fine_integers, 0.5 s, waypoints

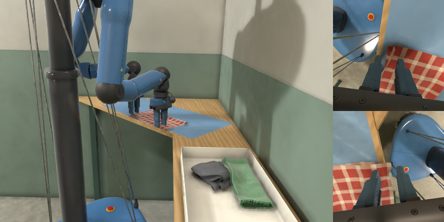R 282 -88 829, 0 0 -100, -94 -34 0, 31. L 231 147 831, 0 0 -100, 94 34 0, 26. Base. Camera -202 -1193 1241, 40 87 -28, 91 -42 2
28172,-8751,82913,25631,-18083,10,3074,23079,14652,83105,-18019,-25692,-15,2638,0,0,0

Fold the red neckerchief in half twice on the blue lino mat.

28206,-8621,81486,25636,-18077,7,2475,23177,14587,81693,-18142,-25632,-16,2138,-2,-8,-2
